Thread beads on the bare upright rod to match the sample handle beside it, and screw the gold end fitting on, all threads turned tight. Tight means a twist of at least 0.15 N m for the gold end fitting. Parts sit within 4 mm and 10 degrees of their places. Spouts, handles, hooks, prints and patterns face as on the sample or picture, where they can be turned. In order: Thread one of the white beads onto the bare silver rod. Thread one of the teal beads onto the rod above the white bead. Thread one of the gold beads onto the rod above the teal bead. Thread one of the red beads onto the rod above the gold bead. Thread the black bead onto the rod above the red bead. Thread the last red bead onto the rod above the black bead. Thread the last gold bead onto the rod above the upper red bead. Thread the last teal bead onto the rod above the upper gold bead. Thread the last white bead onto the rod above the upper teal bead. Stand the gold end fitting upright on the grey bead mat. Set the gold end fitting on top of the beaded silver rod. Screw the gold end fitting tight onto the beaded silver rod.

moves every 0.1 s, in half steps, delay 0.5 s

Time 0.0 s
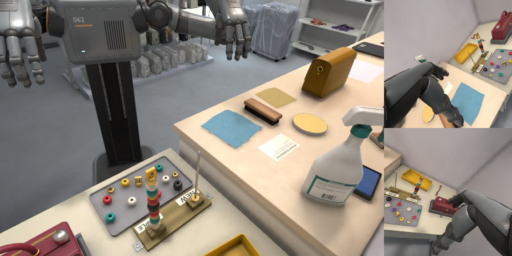C538 R420556370499600500531500405096t517487622i529606624m506607625r482607621e334547408 L528560427501600499469501595096t517513622i529394623m506393625r482393621e540574515

hold
B505500498
B517500494
B533500489
B545499484
B551499482
B550499483
B542499488
B528500492
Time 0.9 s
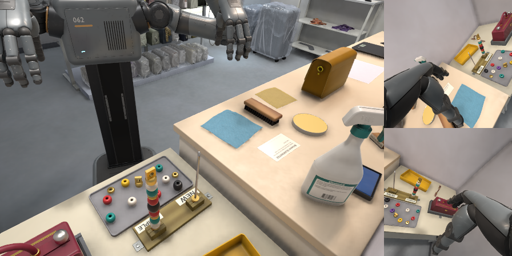C538 R420554365500600499530499404096t517487622i529606624m506607625r482607621e335547402 L529559421501600499471502596096t517513622i529394623m506393625r482393621e542574506

hold
hold
hold
hold
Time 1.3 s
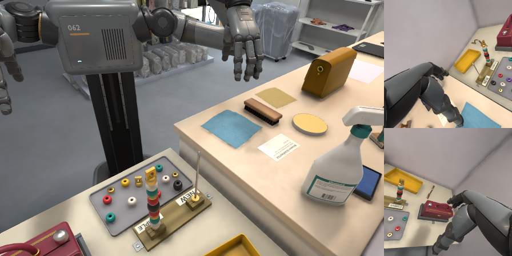C538 R419556341499600501524501403096t517487622i529606623m506607625r482607621e335547386 L530561391501600500476500597096t517513622i529394623m506393625r482393621e547574479

hold
hold
hold
hold
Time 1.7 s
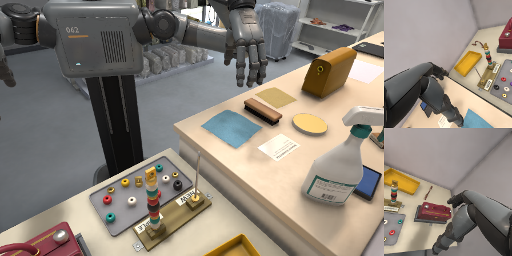C538 R419555341500600500524500403096t517487622i529606623m506607625r482607621e335547383 L530560390501600499476501597096t517513622i529394623m506393625r482393621e548574476

hold
hold
R500500498 L500500498
R500494498e500494500 L500494498e500494500
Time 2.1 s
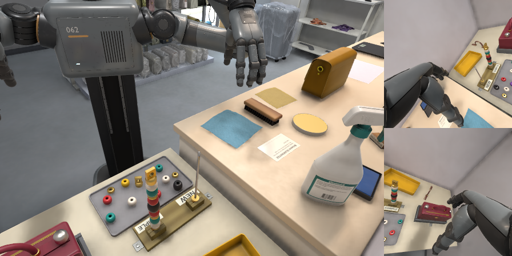C538 R419556339499600500524500403096t517487622i529606623m506607625r482607621e335547383 L530560389501600500476501597096t517513622i529394623m506393625r482393621e548574476

R500482500e500482500 L500482500e500482500
R500470502e500470500 L500470502e500470500
R500460502e500462500 L500460502e500462500
R498450500e502456500 L500450502e500454498
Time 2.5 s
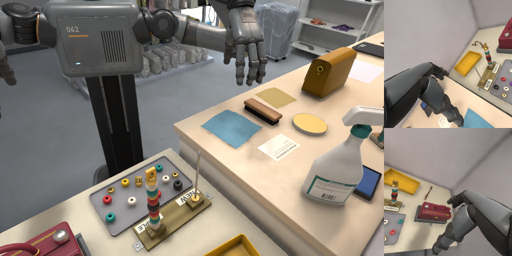C538 R419555340499600500524500403096t517487622i529606623m506607625r482607621e335547383 L530560389501600499476501597096t517513622i529394623m506393625r482393621e548574476

R500448500e502454498 L500448500e501450496
R500452500e502454500 L500452500e500452498
R500460500e500458500 L500460500e500460500
R500462502e498462500 L500462500e500462500
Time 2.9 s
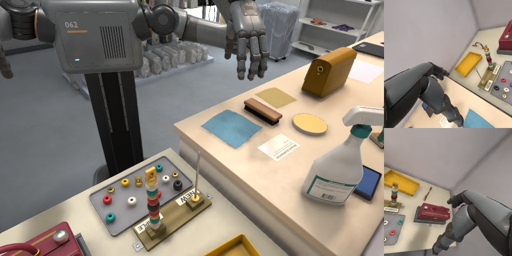C538 R419549340499600500524500403096t517487622i529606623m506607625r482607621e336541383 L530554389501600499476501597096t517513622i529394623m506393625r482393621e548568476

R500460502e500460500 L498460500e500460500
R500458500e500460500 L498458500e500458500
R498460500e500458500 L500458500e500458500
R500460500e498458500 L500460500e500460500
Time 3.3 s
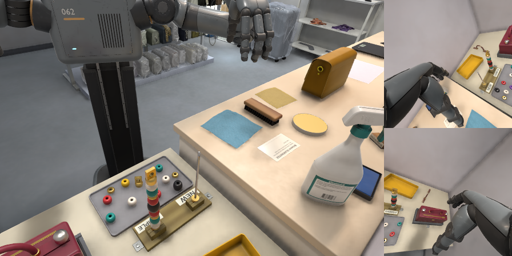C538 R419538340499600500524500403096t517487622i529606623m506607625r482607621e336531383 L530542390501600499476501597096t517513622i529394623m506393625r482393621e548557476

R500460500e500458500 L500460500e500460500
R500458500e500460500 L500458500e500460500
R500458500e500458500 L500458500e500458500
R500460500e500458500 L500460502e500460502
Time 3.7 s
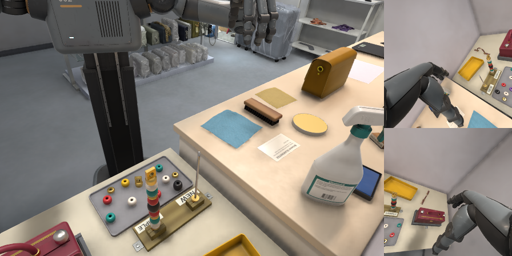C538 R419529340499600500524500403096t517487622i529606623m506607625r482607621e336522383 L530533389501600499476501597096t517513622i529394623m506393625r482393621e548548475

R500464500e498462500 L500464502e500462502
R500470500e496466501 L500470500e499468504
R500482500e496478501 L500482500e499480504
hold
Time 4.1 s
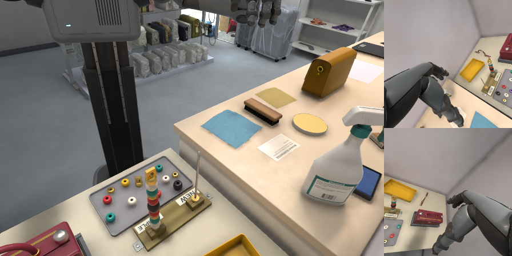C538 R419521340499600500524500403096t517487622i529606623m506607625r482607621e336513383 L530525389501600499476501597096t517513622i529394623m506393625r482393621e548539475

hold
R500498500
hold
hold
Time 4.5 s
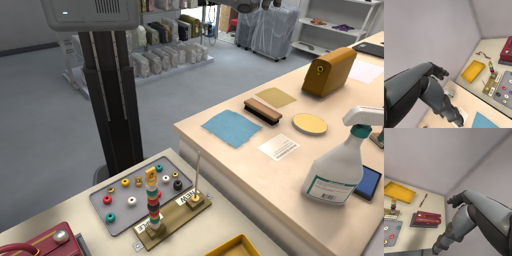C538 R419514340499600500524500403096t517487622i529606623m506607625r482607621e335505383 L530519390501600499476501597096t517513622i529394623m506393625r482393621e548533476

hold
Lm500513500r500505501
Lm500539491r502527499
Li500501500m500556469r505559478
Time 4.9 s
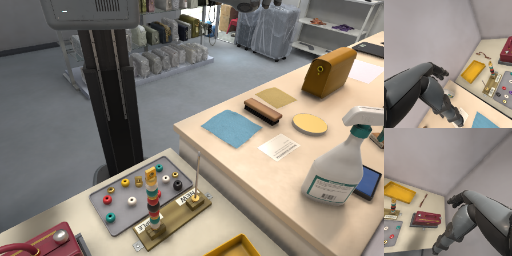C538 R419514340499600500524500403096t517487622i529606623m506607625r482607621e335505383 L530519389501600499476501597096t517513622i529394623m506393625r482393621e548533476

Lm500545455r504557453
Lm500521463r502532450
Lm500505481
Lm500501494
Lr500500497
